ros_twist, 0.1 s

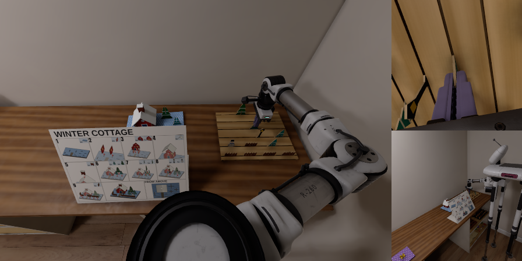R 750 -291 54, -1 0 -100, 100 1 -1, 3. Base. Head 0 53. Camera 244 0 664, 61 0 -80, 0 -100 0

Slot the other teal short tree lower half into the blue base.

twist: {linear: {x: 0.000, y: 0.083, z: 0.092}, angular: {x: 0.00, y: -0.03, z: 0.05}}
gripper: {position: 0.000}
cmd_vel: {linear: {x: 0.000, y: 0.000}, angular: {z: 0.00}}
head: {pan: 0.00, tilt: 0.00}
